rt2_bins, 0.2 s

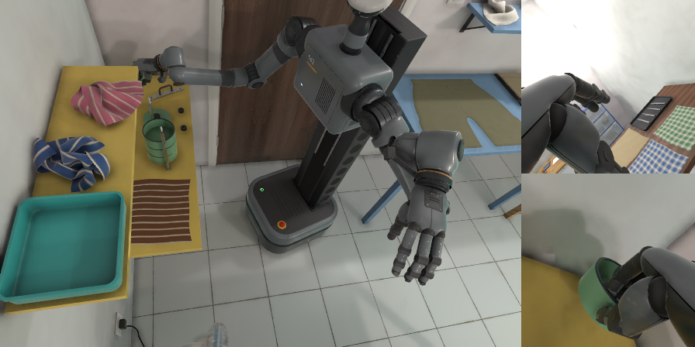R 625 -468 101, 21 -19 -96, 71 -64 28, 0, tips 17 40 122, 24 57 124, 6 51 125, -14 57 120. L 358 578 469, 36 35 -86, -61 -61 -50, 96, tips 17 13 122, 29 -106 123, 6 -107 125, -18 -107 121. Base. Camera 768 619 1026, -36 -45 -82, -88 45 14

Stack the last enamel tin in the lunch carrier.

0 116 148 136 127 128 140 255 128 128 128 128 128 128 128 128 128 128 128 128 128 128 128 128 128 128 0 128 128 128 128 128 128 128 128 128 128 128 128 128 128 128
